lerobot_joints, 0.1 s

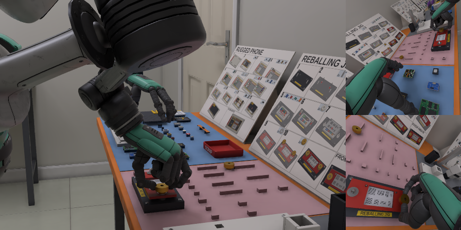R joints 135 24 -111 131 71 -89 128, 437 -28 31, 1 1 -100, 94 -35 0, 10, tips 11 29 107, 18 64 108, 6 45 62, -10 42 56, -22 41 51. L joints 114 97 -92 111 132 -60 -44, 479 322 89, 0 -30 -95, -63 74 -23, 96, tips 15 12 123, 21 -106 124, 4 -106 125, -13 -107 122, -28 -104 102. Torso joints 99. Base. Camera 276 -734 335, 24 95 -21, 97 -25 0
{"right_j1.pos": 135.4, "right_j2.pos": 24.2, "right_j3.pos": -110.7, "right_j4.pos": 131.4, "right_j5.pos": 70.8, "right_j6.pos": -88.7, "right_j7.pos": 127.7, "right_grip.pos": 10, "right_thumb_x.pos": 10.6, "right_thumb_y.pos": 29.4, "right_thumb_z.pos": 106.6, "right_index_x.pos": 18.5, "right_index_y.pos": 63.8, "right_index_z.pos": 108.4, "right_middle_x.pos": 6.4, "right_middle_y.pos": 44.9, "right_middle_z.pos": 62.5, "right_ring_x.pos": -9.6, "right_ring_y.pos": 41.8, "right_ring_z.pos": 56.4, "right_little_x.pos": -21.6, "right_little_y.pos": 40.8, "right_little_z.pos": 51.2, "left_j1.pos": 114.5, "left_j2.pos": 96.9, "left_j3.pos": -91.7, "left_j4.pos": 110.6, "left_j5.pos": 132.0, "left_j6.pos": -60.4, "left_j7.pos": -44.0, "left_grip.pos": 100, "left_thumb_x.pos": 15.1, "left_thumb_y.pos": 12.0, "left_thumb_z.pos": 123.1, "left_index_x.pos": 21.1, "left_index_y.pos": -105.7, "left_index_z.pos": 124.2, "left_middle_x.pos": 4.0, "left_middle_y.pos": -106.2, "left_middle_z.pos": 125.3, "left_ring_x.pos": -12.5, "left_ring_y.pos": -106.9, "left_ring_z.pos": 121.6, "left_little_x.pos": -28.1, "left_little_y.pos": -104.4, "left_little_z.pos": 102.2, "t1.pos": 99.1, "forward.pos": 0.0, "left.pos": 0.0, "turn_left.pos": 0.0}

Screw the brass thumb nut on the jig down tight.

{"right_j1.pos": 135.7, "right_j2.pos": 27.2, "right_j3.pos": -111.4, "right_j4.pos": 133.7, "right_j5.pos": 68.6, "right_j6.pos": -85.9, "right_j7.pos": 122.4, "right_grip.pos": 10, "right_thumb_x.pos": 10.6, "right_thumb_y.pos": 28.4, "right_thumb_z.pos": 106.6, "right_index_x.pos": 18.5, "right_index_y.pos": 64.8, "right_index_z.pos": 108.4, "right_middle_x.pos": 6.5, "right_middle_y.pos": 43.8, "right_middle_z.pos": 63.6, "right_ring_x.pos": -10.5, "right_ring_y.pos": 41.6, "right_ring_z.pos": 56.2, "right_little_x.pos": -21.6, "right_little_y.pos": 39.7, "right_little_z.pos": 52.3, "left_j1.pos": 114.5, "left_j2.pos": 96.9, "left_j3.pos": -91.6, "left_j4.pos": 111.0, "left_j5.pos": 131.8, "left_j6.pos": -60.3, "left_j7.pos": -43.6, "left_grip.pos": 100, "left_thumb_x.pos": 15.1, "left_thumb_y.pos": 12.0, "left_thumb_z.pos": 123.1, "left_index_x.pos": 21.1, "left_index_y.pos": -105.7, "left_index_z.pos": 124.2, "left_middle_x.pos": 4.0, "left_middle_y.pos": -106.2, "left_middle_z.pos": 125.3, "left_ring_x.pos": -12.5, "left_ring_y.pos": -106.9, "left_ring_z.pos": 121.6, "left_little_x.pos": -28.1, "left_little_y.pos": -104.4, "left_little_z.pos": 102.2, "t1.pos": 99.1, "forward.pos": 0.0, "left.pos": 0.1, "turn_left.pos": 0.0}
